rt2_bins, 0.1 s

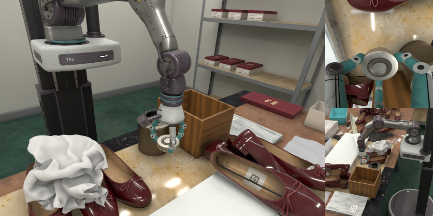R 482 121 112, 0 0 -100, -86 52 0, 58, tips 0 -34 122, 32 18 123, -31 18 123. Camera 830 -208 455, -68 58 -44, 63 77 5

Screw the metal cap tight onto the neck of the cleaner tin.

0 115 133 139 128 128 130 163 128 128 128 128 128 128 128 128 128
